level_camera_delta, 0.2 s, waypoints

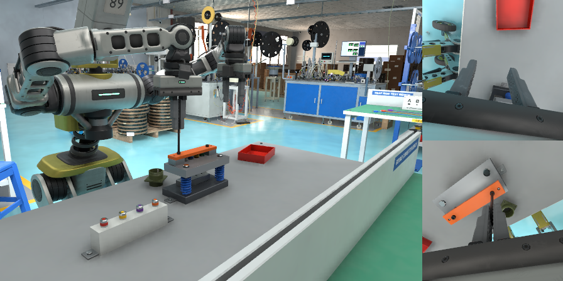R -80 153 794, 0 100 0, -87 0 -49, 5. L 77 121 1092, 0 100 0, 76 0 -65, 50. Base. Camera 1143, 1 24 97, 100 -2 0

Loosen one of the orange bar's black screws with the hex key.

R499501498501439501495 L500500500500500500500 B500500500
